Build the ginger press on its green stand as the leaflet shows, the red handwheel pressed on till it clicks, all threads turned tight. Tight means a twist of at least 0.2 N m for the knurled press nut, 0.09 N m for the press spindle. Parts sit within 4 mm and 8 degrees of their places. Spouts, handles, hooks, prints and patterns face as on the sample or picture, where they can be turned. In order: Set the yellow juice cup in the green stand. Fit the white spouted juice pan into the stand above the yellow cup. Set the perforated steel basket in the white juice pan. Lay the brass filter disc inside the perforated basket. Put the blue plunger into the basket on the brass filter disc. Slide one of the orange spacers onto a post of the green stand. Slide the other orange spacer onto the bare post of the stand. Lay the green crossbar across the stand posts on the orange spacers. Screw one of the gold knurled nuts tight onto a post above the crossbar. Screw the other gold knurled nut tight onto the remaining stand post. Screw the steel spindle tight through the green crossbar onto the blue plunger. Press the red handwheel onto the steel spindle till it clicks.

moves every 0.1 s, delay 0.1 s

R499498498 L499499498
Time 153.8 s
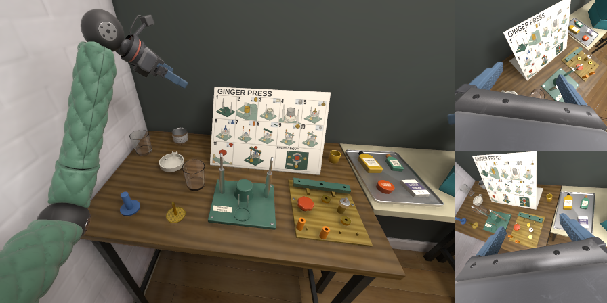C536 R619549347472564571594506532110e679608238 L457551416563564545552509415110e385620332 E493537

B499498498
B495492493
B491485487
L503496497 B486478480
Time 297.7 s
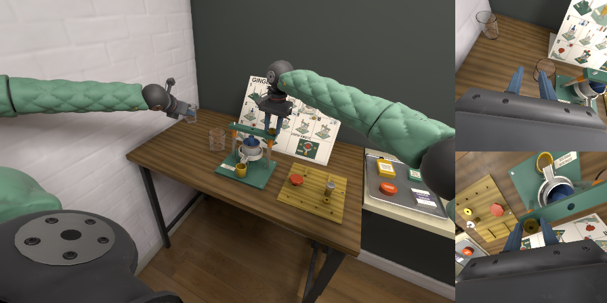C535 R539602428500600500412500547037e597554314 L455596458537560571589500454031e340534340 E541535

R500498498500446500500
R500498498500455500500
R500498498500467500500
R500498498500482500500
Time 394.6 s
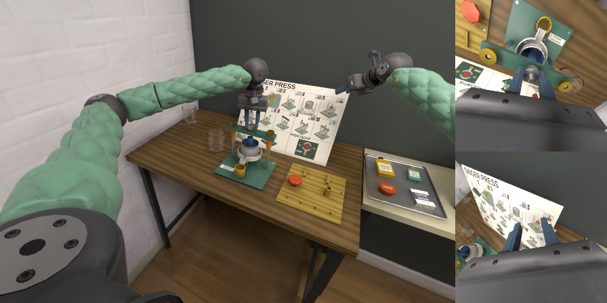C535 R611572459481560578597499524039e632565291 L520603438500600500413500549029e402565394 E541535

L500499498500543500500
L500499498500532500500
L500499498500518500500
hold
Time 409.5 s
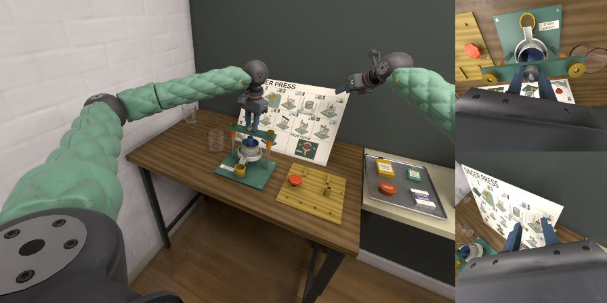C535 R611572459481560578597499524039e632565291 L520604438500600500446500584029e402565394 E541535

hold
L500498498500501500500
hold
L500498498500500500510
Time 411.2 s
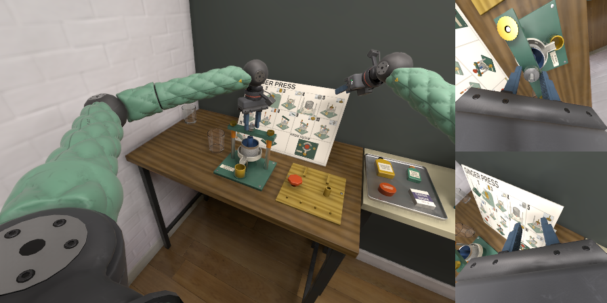C535 R611572459481560578597499524039e632565291 L520604438500600499419500442038e402566394 E541535

L500497498500444500500
L500497498500444500500
L500498498500445501500e508502503
L500498499500445501500
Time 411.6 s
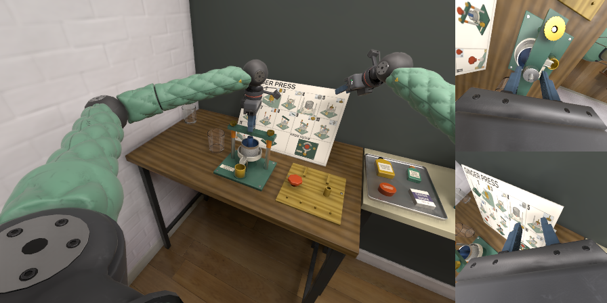C535 R611572459481560578597499524039e632565291 L520604438501600500490500401038e402566394 E541535

L500498499501445500500
L500498498501445500500
L500498498500445500500
L500498498500445500500e509504503
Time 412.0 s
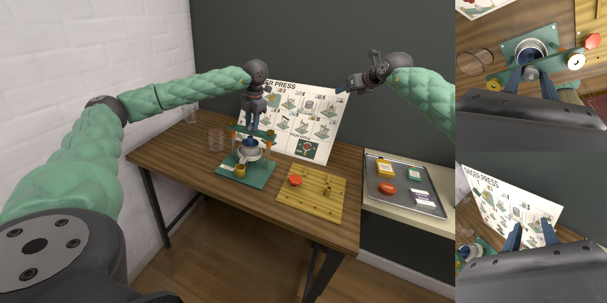C535 R611572459481560578597499524039e632565291 L520604438500600500566500425038e402567394 E541535

L500497498500445500500
L501497498501445500500
L501498498500445500500
L500498499500445500500e508501503
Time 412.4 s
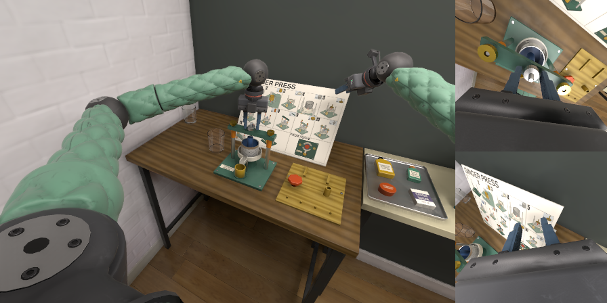C535 R611572459481560578597499524039e632565291 L520604438500600500600500498038e403568394 E541535

L500498499500445500500
L500497498500443500500
L500498498500445500500
L500498498500446500500
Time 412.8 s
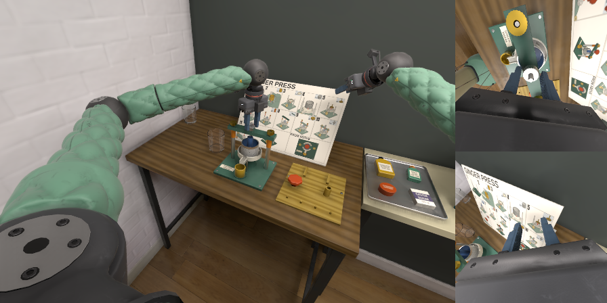C535 R611572459481560578597499524039e632565291 L520603438500600500569500573038e403568394 E541535

L500498498500447500500
L500498498500454501500
L500498498500465501500
L500498498500481500500
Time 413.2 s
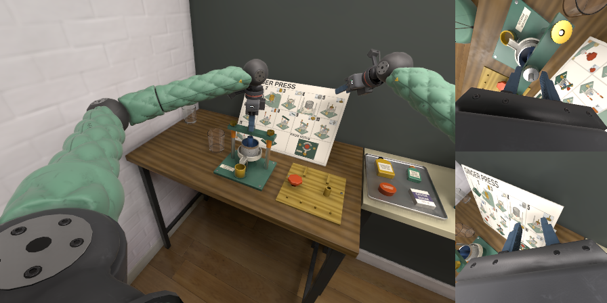C535 R611572459481560578597499524039e632565291 L520603438499600500504500600038e403569394 E541535

hold
hold
hold
L501498499500502500486
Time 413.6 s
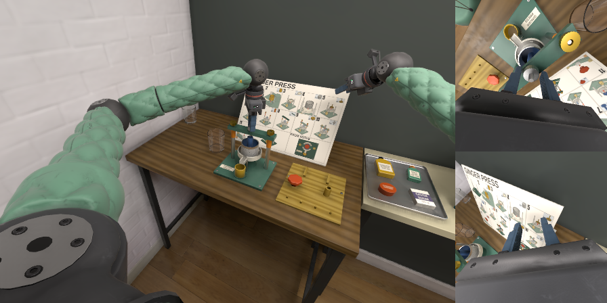C535 R611572459481560578597499524039e632565291 L520603438500600500493500600038e403569394 E541535

L501498499500505500500e508500503
L500498498500515500500e508500503
L500497498500527500500
L500498498500540500500
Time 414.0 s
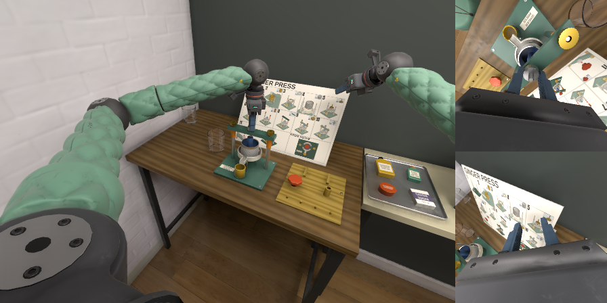C535 R611572459481560578597499524039e632565291 L520603438500600500510501600029e403568394 E541535

L500498498500550500500
L500498499500555500494
L500498499500556500500e505499502
L500498499500555500500
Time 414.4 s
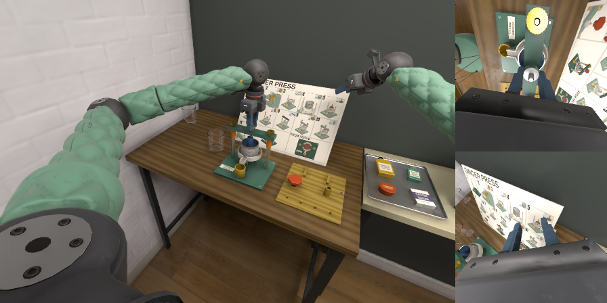C535 R611572459481560578597499524039e632565291 L520604438499600500574501567029e403568394 E541535

L500498499500556500500
L500498499500555500500
L500498499500555500500
L500498499500556500500
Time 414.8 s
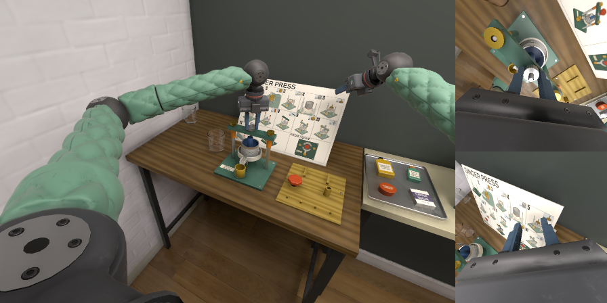C535 R611572459481560578597499524039e632565291 L520604438499600500599501490029e403567394 E541535

L501498499500554500500e505500502
L501498499500556499500
L501498499500556499500
L501498499500555500500
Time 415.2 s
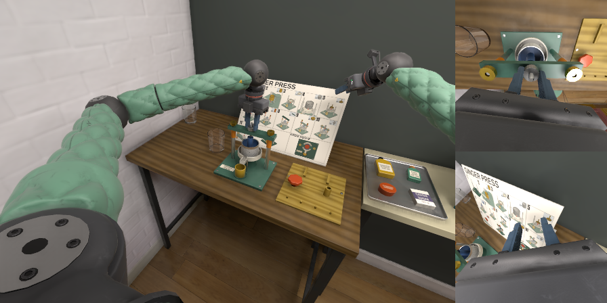C535 R611572459481560578597499524039e632565291 L520604438500600500560500420029e403566394 E541535

L501498499500556500500
L501498499500556499500e505499502
L501498498500555499500
L501498498500555500500
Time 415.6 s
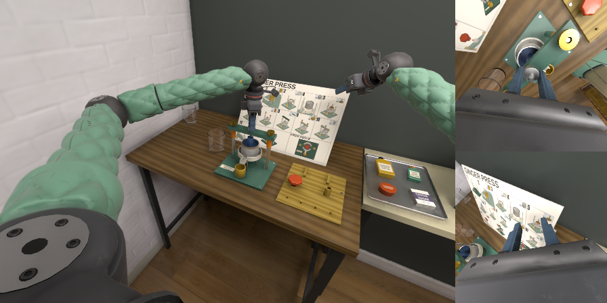C535 R611572459481560578597499524039e632565291 L520604438500600500482500402029e402566394 E541535

L501498498500556500500
L501498498500555500500
L501498498500556500500
L501498498499556500500
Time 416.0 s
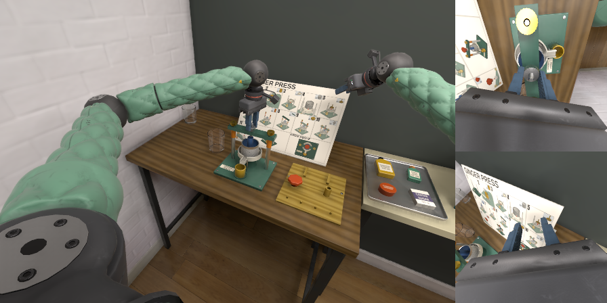C535 R611572459481560577597499524039e632565291 L520604438500600500415500448029e402566394 E541535

L501498498499555500500e508501503
L501498498500556500500
L500498498500555500500
L500498498500478500500
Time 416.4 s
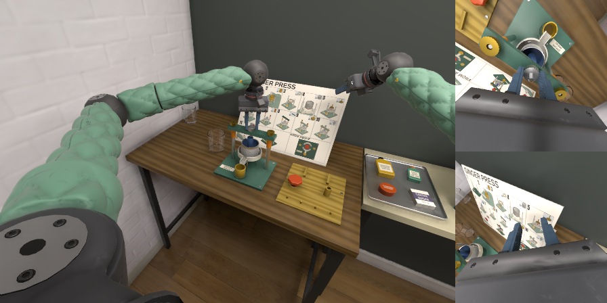C535 R611572459481560578597499524039e632565291 L520604438500600500403500525030e402565394 E541535

hold
R499498497
hold
hold
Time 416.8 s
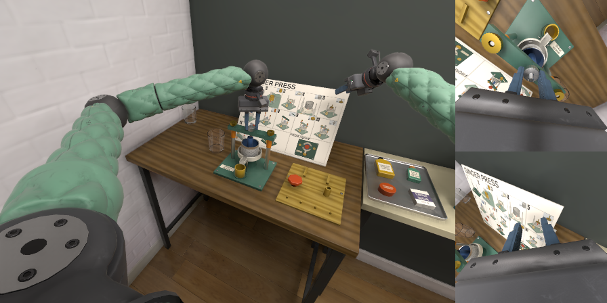C535 R611572458481560578597499524039e632565291 L520604438500600499400500497029e402566394 E541535

R500498498 L500499498500510500500
L500499498500521500500
L500499498500525500500
L500499498500524500500
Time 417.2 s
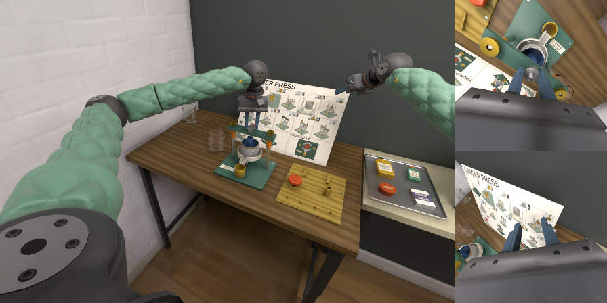C535 R611573459481560578597499524039e632565291 L520604438500600499401500517029e402566394 E541535

L500499498500515500500
L500499498500506500500
hold
hold
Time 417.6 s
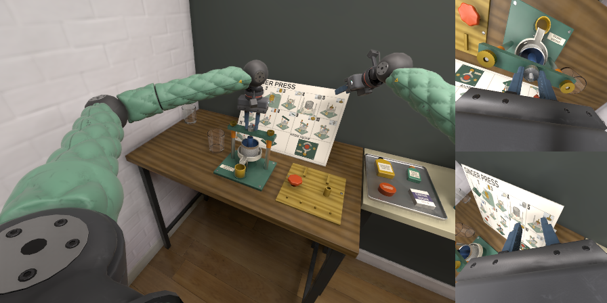C535 R611572459481560578597499524039e632565291 L520604438500600499406500535029e402566394 E541535

L500499498500506500500
L500499498500513500500
L500499498500516500500
L500499499500516500500
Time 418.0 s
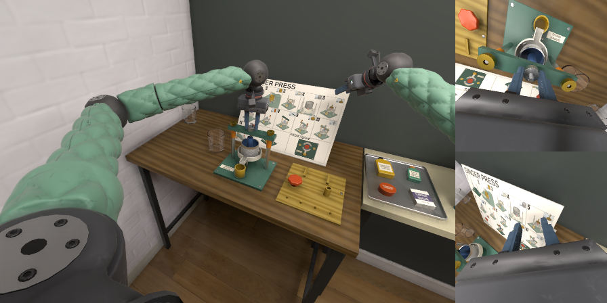C535 R611572459481560578597499524039e632565291 L520604438500600499411500545029e402566394 E541535

L500499499500511500500
hold
L500499498
hold
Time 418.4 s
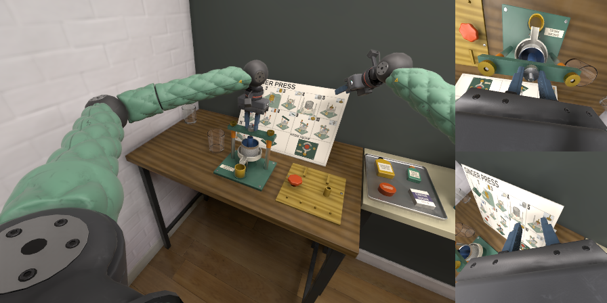C535 R611572459481560578597499524039e632565291 L520604438500600499416500555029e402566394 E541535

L500499498500501500540
L500499498500501500540
L500498498500501500540
L500497498500501500519
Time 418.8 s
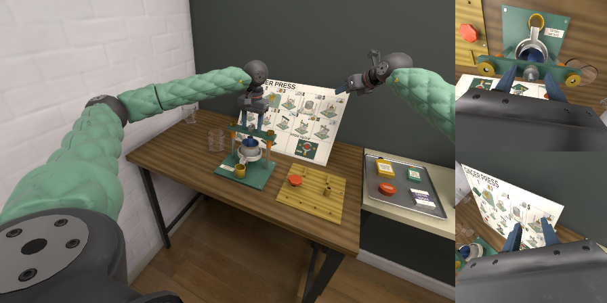C535 R611572459481560577597499524039e632565291 L520604438500600499417500555069e402566394 E541535

hold
hold
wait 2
L500498499501489500500e505500502
L500498499501476500500
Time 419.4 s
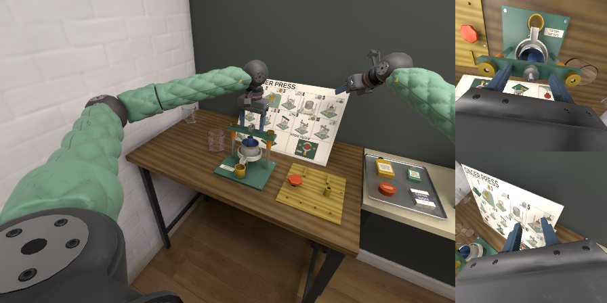C535 R611572459481560578597499524039e632565291 L520604438500600499416500554076e402565394 E541535

L500498498500464500500
L500499498500454500500
L500498498500449500500
L500498498500449500500
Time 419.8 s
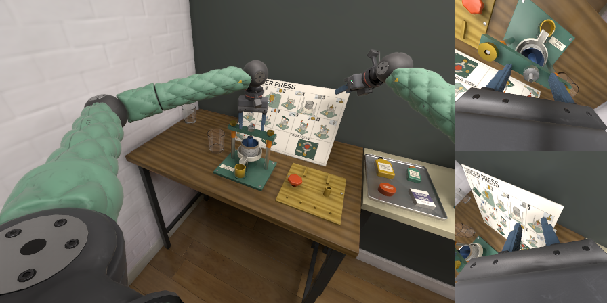C535 R611572459481560578597499524039e632565291 L520604438500600500400500498076e402566394 E541535

L500498498500449501500e508501503
L500498498500448501500
L501497499500447500500
L500498499500447500500
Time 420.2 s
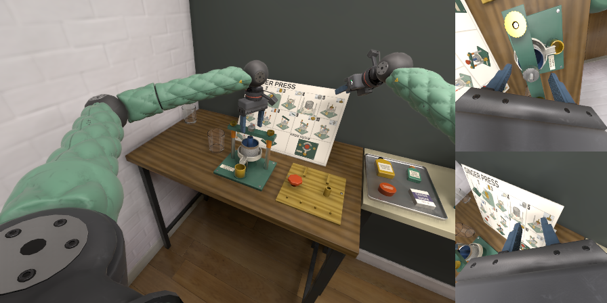C535 R611572458481560578597499524039e632565291 L520604438500600499430499429076e402566394 E541535

L500498498500449500500
L500499498500450501500
L500499498500458501500
L500497498501470500500
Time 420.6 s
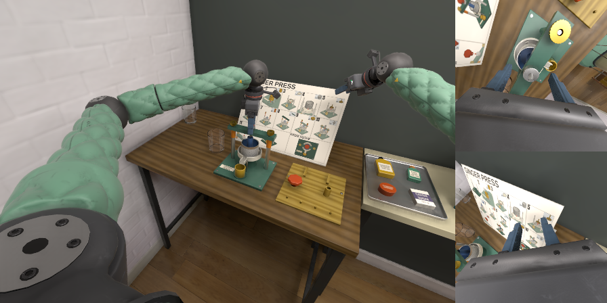C535 R611572459481560578597499524039e632565291 L520604438500600499497499400076e403567394 E541535

L500489498501485500500
L500482499
L501478499
L501479498500500500500
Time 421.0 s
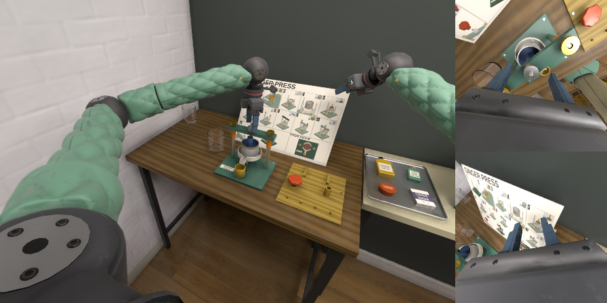C535 R611572458481560578597499524039e632565291 L520600438500600499517499401076e403566394 E541535

L501482498500500499500e507495503
L502484497500500497500
L508481492501501493500
L517480484502501489500
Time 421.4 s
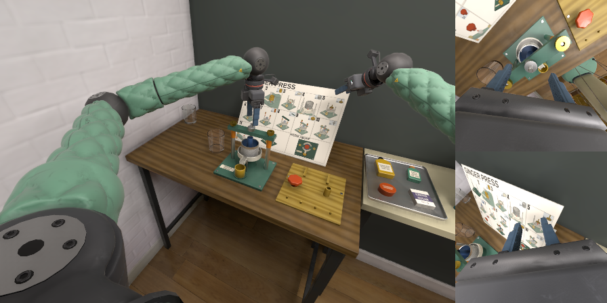C535 R611573458481560578597499524039e632566291 L521593438503600499517499401076e402564394 E541535

L528488473502501487500
L537499464502502486500
L541506461502502486500
L542508461502501485500
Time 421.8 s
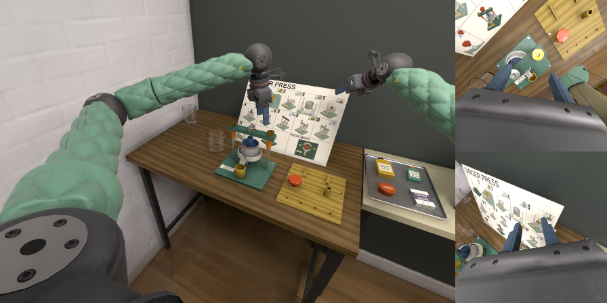C535 R611573459481560578597499524039e632566291 L534590426522598502514499401076e403566394 E541535

L540516464501501484500
L537523467502502483500e504519499
L532532472502502482500e497521496
L527538477502502482500e494524494
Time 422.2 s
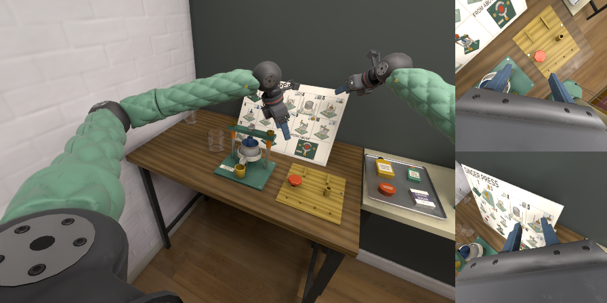C535 R611573459481560577597499524039e632565291 L550598412544590504512499401076e402573393 E541535

L522545483502502482500
L518548488502502483500
L514548492502501484500
L510546495502501486500
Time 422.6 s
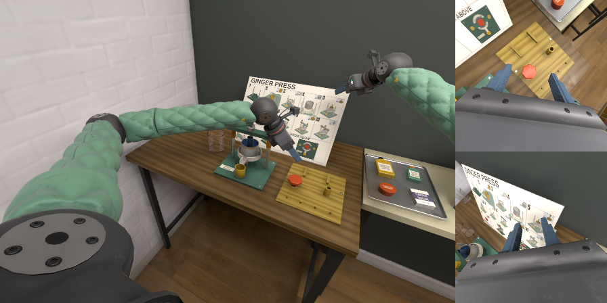C535 R611572459481560578597499524039e632565291 L559618406565576505509499400076e397583389 E541535

L507541497502501488500
L504533498502501490500
L502524498501500493500e501511497
L501515499501500496500e503508499
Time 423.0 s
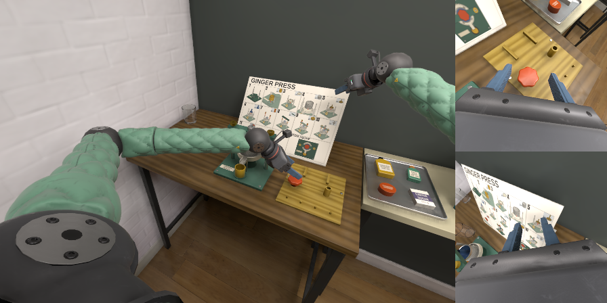C535 R611572459481560578597499524039e632565291 L562635405577564505507499400076e395590386 E541535

L501507499501500497500
L501505498
hold
hold
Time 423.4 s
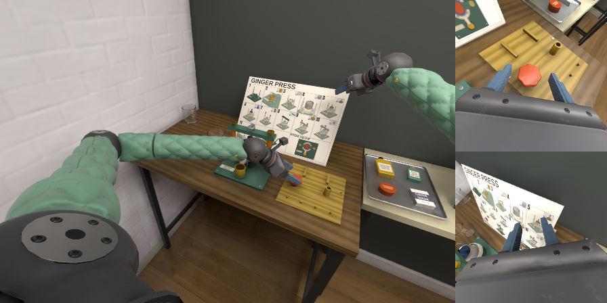C535 R611572459481560578597499524039e632565291 L563638405579561506508500400076e394591385 E541535

hold
L502503498
L505508499
L507512499
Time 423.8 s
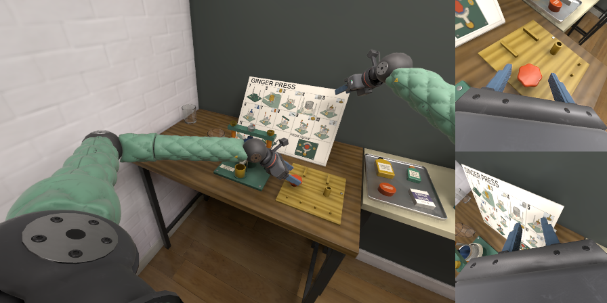C535 R611572459481560578597499524039e632565291 L564640405579561506508500400076e395593386 E541535

L507513499
L506511498
L504507498
L502504498
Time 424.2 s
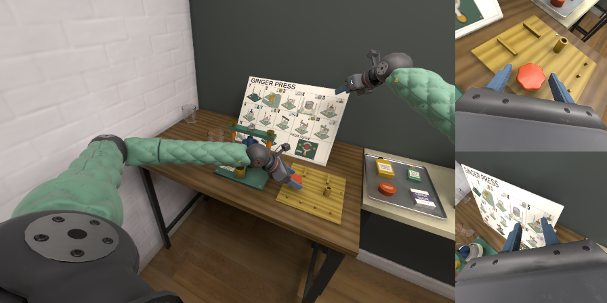C535 R611572459481560577597499524039e632565291 L566645405579561506508500400076e398596386 E541535

L501502499
hold
hold
hold
L500498498500501500466
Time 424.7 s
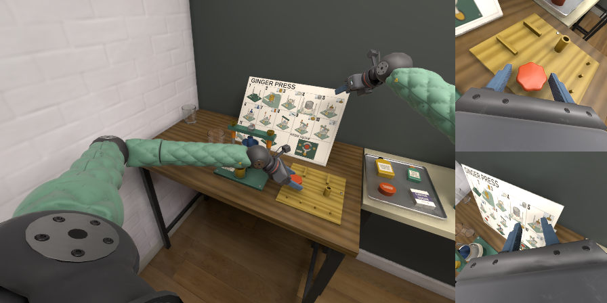C535 R611572459481560578597499524039e632565291 L566646405579561506508500400076e398596386 E541535

hold
hold
hold
hold
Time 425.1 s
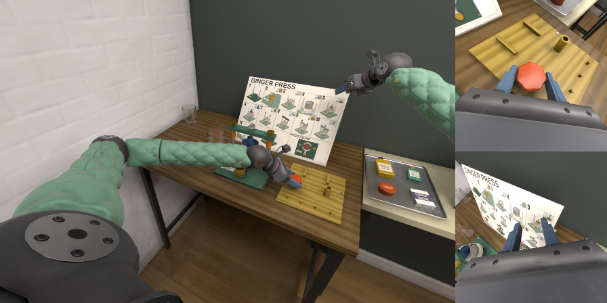C535 R611572459481560578597499524039e632565291 L566646405579561505507500400055e398596386 E541535

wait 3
L501492498
L501486498
L500486498
L500488498501499500500
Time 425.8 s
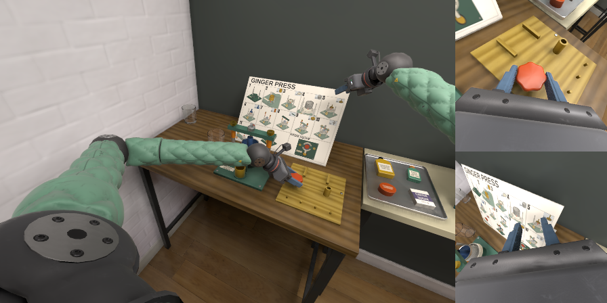C535 R611572459481560578597499524039e632565291 L566643405579561505507500400055e398595386 E541535

L500482499501497500500
L499472500500494500500
L498460500500492500500e501490504
L495452500500490500500
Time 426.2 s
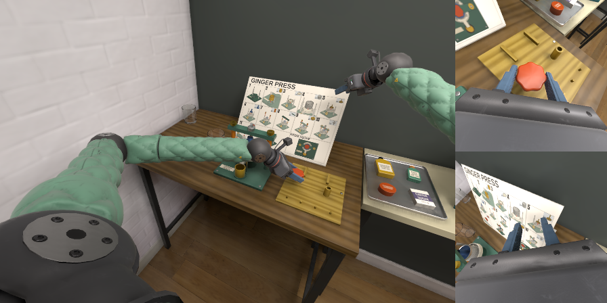C535 R611572459481560577597499524039e632565291 L566634406579561510513500401055e397592386 E541535

L487451501500489500500
L479452502500488500500
L471456502500488500500
L466459502500489500500
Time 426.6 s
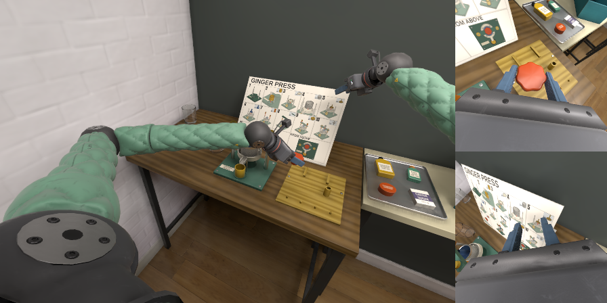C535 R611572459481560578597499524039e632565291 L559614407576561523529500404055e390584385 E541535

L463462504500489500500
L463463506500489500500
L463466511500488500500e477475490
L463468518500487500500
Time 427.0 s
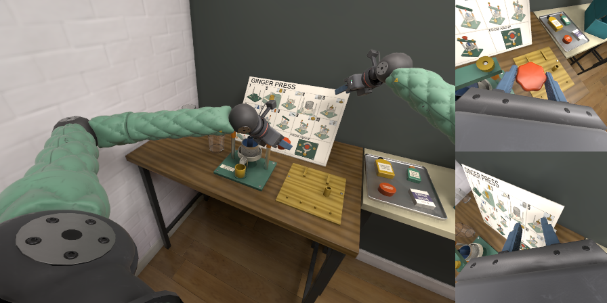C535 R611572459481560578597499524039e632565291 L543598410571561536545500411055e377573380 E541535

L467472527500487500500
L470476536500487500500
L475483543500488500500
L479489545500489500500
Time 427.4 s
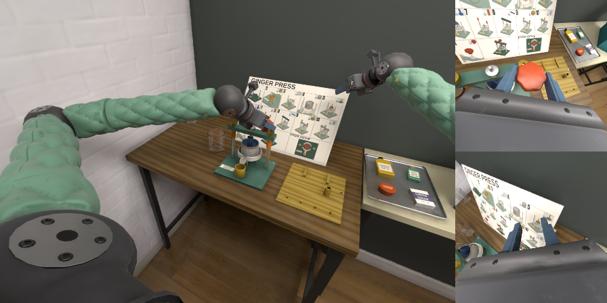C535 R611572459481560578597499524039e632565292 L529587424563561548561499421055e371566376 E541535

L484496539501490500500
L488500531501491500500
L493504517500494500500
L496507505500496500500
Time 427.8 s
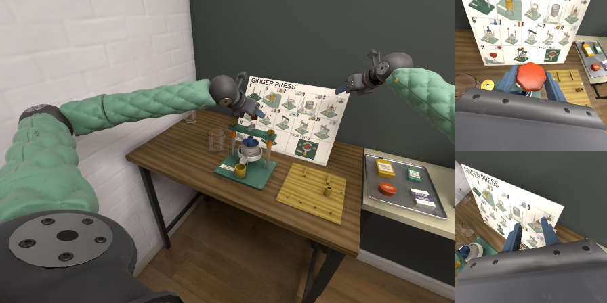C535 R611572459481560577597499524039e632565291 L523587440556561556572499430055e371566376 E541535

L498506500501497501500
L500503499
L501500498
hold
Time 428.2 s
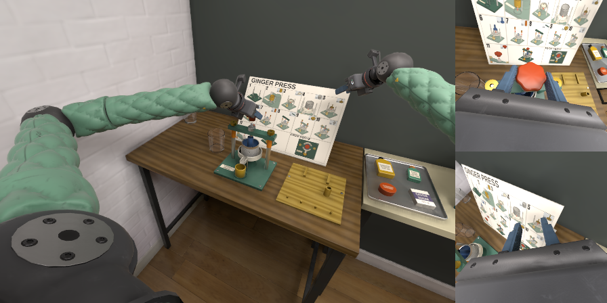C535 R611572459481560578597499524039e632565291 L522590441553561559574500433055e371567376 E541535

hold
L500498498
L500499499500500499500
L500501499
L500503498
